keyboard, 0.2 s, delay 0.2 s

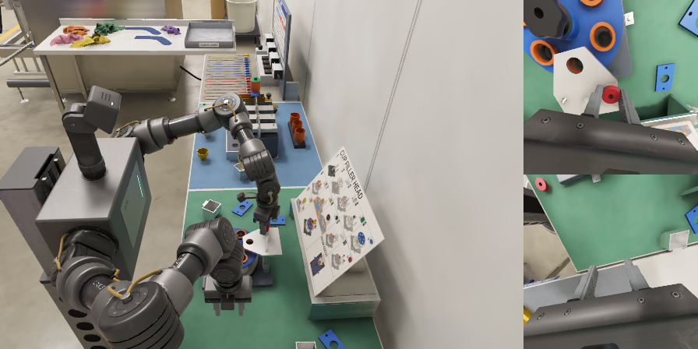R -58 851 477, 0 100 0, 100 0 3, 48. L 39 932 833, 0 100 0, 38 0 93, 28. Base. Camera 1869, 2 64 77, 100 -3 0

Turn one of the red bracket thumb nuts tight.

L> e6 x28
